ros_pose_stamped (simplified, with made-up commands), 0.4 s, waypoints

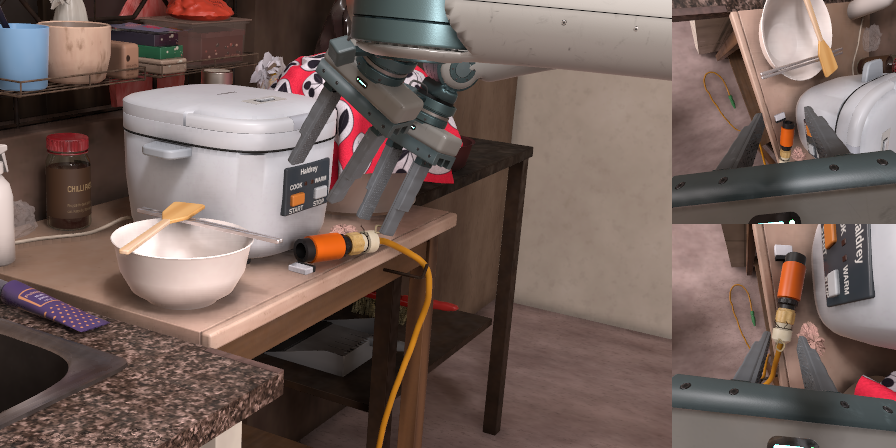R 787 -156 52, 31 21 -93, 92 -30 24, 42. L 759 69 166, 51 -7 -86, 85 -8 52, 64. Camera 112 1138 457, 48 -83 -27, -86 -51 5
right_pose: {position: {x: 0.7867, y: -0.1561, z: 0.0520}, orientation: {x: 0.783, y: 0.593, z: 0.188, w: 0.011}}
right_gripper: {position: 0.0425}
left_pose: {position: {x: 0.7587, y: 0.0688, z: 0.1662}, orientation: {x: 0.715, y: 0.645, z: 0.173, w: 0.205}}
left_gripper: {position: 0.0641}

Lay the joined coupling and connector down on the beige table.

right_pose: {position: {x: 0.7464, y: -0.1705, z: 0.1263}, orientation: {x: 0.782, y: 0.594, z: 0.188, w: 0.010}}
right_gripper: {position: 0.0760}
left_pose: {position: {x: 0.7587, y: 0.0690, z: 0.1661}, orientation: {x: 0.715, y: 0.646, z: 0.173, w: 0.205}}
